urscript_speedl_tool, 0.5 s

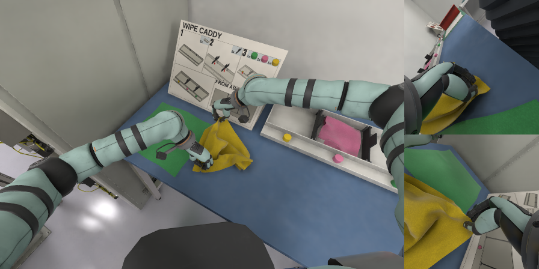R 70 515 428, 0 100 0, -87 0 50, 0, tips 14 33 103, 20 45 105, 5 44 105. L 1 566 263, 1 100 -1, -95 1 31, 0, tips 15 -38 98, 19 -50 103, 5 -47 101. Base. Camera 577, 1 82 57, 100 -1 0

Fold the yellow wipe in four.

speedl(in_tool([0.000, -0.001, 0.000, 0.00, 0.00, 0.00]), a=5) # right
rq_move(255) # right
set_thumb([0.000, 0.000, 0.000]) # right
set_index([0.000, 0.000, 0.000]) # right
set_middle([0.000, 0.000, 0.000]) # right
speedl(in_tool([0.000, 0.000, 0.006, 0.00, 0.00, 0.00]), a=5) # left
rq_move(255) # left
set_thumb([0.001, -0.010, -0.002]) # left
set_index([-0.001, 0.012, -0.002]) # left
set_middle([-0.001, 0.011, -0.003]) # left
set_base([0.000, 0.000, 0.000])
